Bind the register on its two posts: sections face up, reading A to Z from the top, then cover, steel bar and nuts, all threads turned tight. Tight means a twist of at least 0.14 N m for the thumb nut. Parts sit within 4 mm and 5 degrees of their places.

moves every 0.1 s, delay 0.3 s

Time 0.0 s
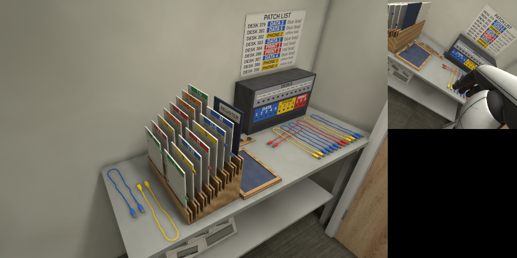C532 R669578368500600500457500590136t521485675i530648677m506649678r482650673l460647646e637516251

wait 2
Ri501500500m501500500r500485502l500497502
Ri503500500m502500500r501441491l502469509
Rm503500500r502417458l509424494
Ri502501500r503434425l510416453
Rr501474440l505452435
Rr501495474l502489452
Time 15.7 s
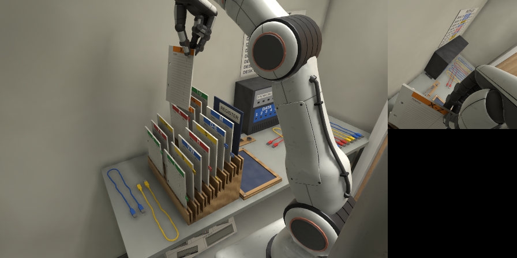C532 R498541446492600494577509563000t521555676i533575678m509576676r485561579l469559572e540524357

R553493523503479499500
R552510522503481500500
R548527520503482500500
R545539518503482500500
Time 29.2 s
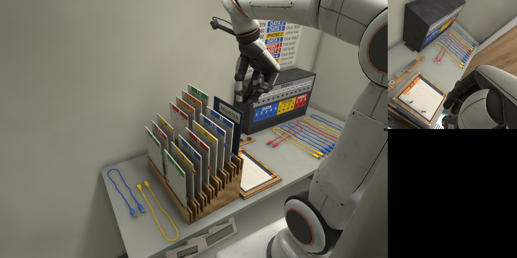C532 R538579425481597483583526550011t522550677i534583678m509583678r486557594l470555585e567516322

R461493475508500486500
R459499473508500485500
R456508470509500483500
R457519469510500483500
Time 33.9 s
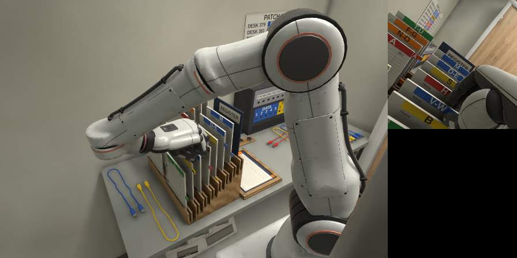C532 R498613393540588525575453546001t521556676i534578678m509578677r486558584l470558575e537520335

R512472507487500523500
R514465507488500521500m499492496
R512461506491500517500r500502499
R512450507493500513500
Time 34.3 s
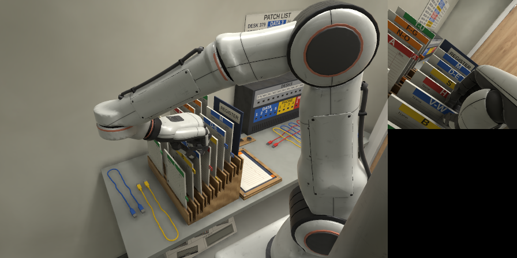C532 R499609394526595516581470550000t521555677i533576678m509575676r486559581l469559573e548517333

R516441509495500510500
R519436510496500508500
R519436511495500508500
R520436514496499507500
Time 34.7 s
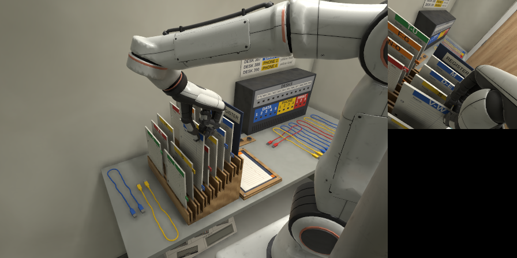C532 R503592396499600499585501553000t521555676i533576678m509576676r486561579l469560572e568515327

R521438518497497505500
R522441526500492502500
R523446534502488498500
R525449537504486496500
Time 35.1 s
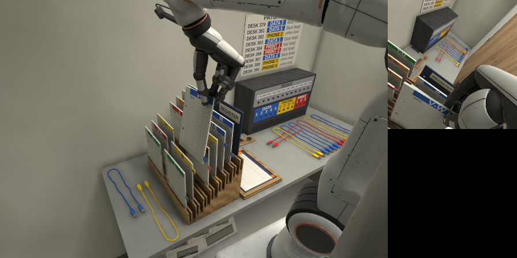C532 R510564401487599492584516553000t521555676i533576678m509576676r486561579l469560572e573516322

R526451539505485495500
R529457541506483495500
R533466545506481495500
R538482547507479496500
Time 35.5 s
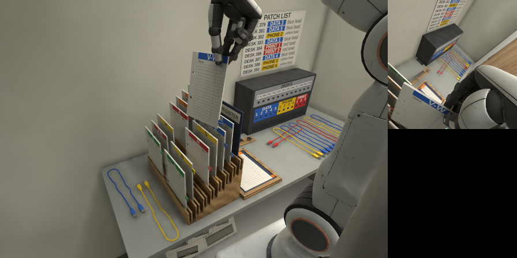C532 R520540414488599490574515566000t521555676i533576678m509576676r486561579l469560572e568515325

R538502545508478497500
R535521540508478498500
R530536536507478498500
R521548531505477499500t504529488
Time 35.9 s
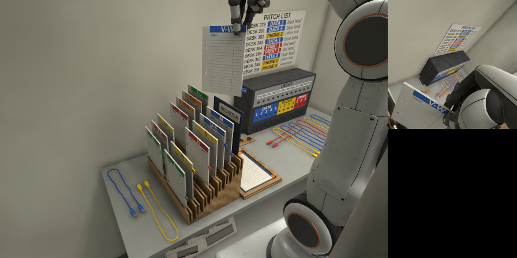C532 R534526434497600495552506585000t521555676i533576678m509576676r486561579l469560572e564515330

R516558528504475499500
R510562524503475500500
R507565521501474500500
R504567519500475500500
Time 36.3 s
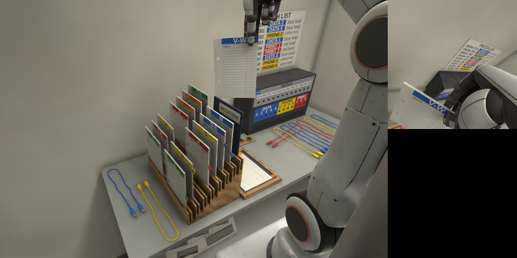C532 R546540451501600500519500598000t521555676i533576678m509576676r486561579l469560572e566515324

R502568518500476501500
R500568517499475501500
R501568517499475501500
R501566516499477501500
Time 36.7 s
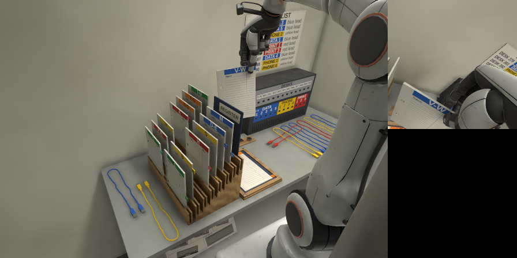C532 R549567461502600500480500598000t521556676i533576678m509576676r486561579l469560572e565515327

R500562514499479501500
R499555511499483501500
R499547507499488500500
R499537503499493500500
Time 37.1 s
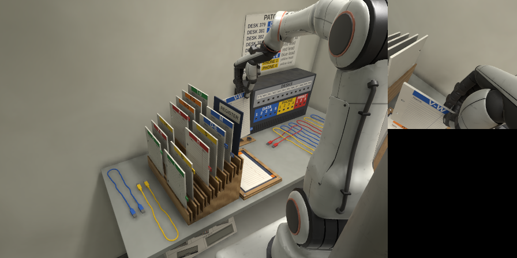C532 R549596468502600498446503584000t521556676i533576678m509576676r486561579l469560572e565516342

R499527500500497501500
R500514499
hold
hold
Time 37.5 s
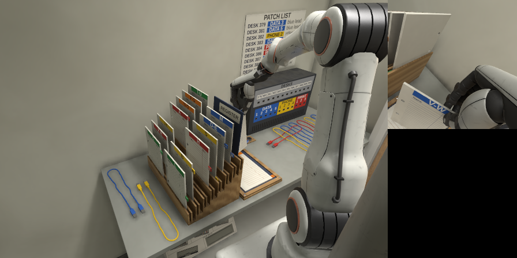C532 R549616472503600497431504572000t521556676i533576678m509576676r486561579l469560572e567520356

R500500498t504524491i498492497m499493497
R500501499499500500500t501509497i499497499m500497499
R502503500495500504500t500499500i500501500m500501500
R504505502489501510500t500499500i500501500
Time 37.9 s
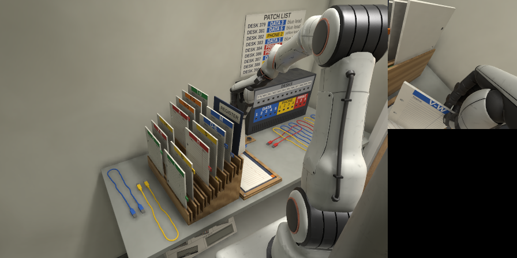C532 R549620472502600497430503572000t521556676i533576677m509576676r486561579l469560572e567520357

R506509504483502515500t500499500i500502500m500502500
R507512505479502519500t500498500i500502500m500502500
R508515505478502521500t500497500i500503500m500503500
R508516504478502521500
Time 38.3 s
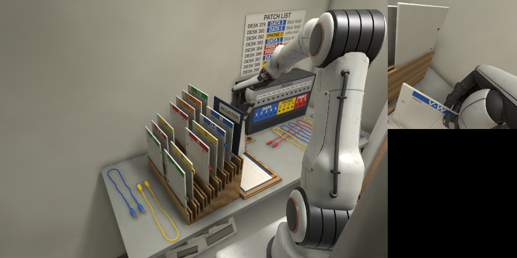C532 R550622472493599486430505572003t521553677i533578678m509578677r486561579l469560572e569522363

R507518503477503521500i500502500m500501500r500499502l500499502
R507520503477503522500
R507523502478503522500
R507524501479503522500r500500501l501500501
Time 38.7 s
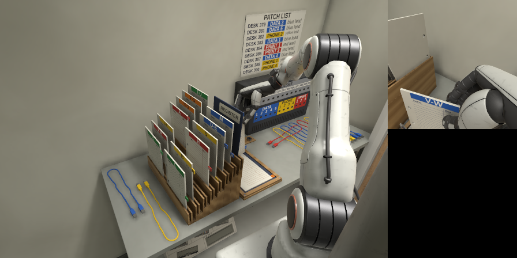C532 R551627473465583456430509571009t520551677i533581678m509581677r486561579l469559572e577536384

R506526500478503522500
R505527500478503522500t501503500i500498500m500500501r500497512l502497511
R503522499483503518500t501505500i500496500m500497501r500497512
R503516498487502513500t501505500i500495500
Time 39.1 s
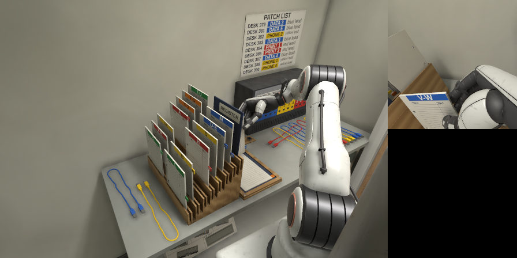C532 R553635474442549435430510571010t521551677i533582678m509581677r486560582l469559574e586559401

R501507498493501507500t500505500i500495500m500496500l500500502
Rt500499500i500500499m500495500
Rt500505498i500497499m500498499
R500498499t501517494i498492497m499495497r500500497l500500497
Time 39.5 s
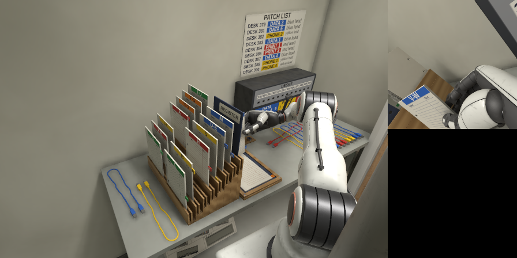C532 R554642473432518429430511570003t522554677i534579678m509579678r486557594l470555585e592582410

R502494499498501498500t503527490i497488496m499491495r500500496l501500496
R506491497494502495500t503529489i497486495m499488494r500500496l501501496
R510493494489504489500r500500496l501501496
R513499491483505484500i497486494r500500496l501501496
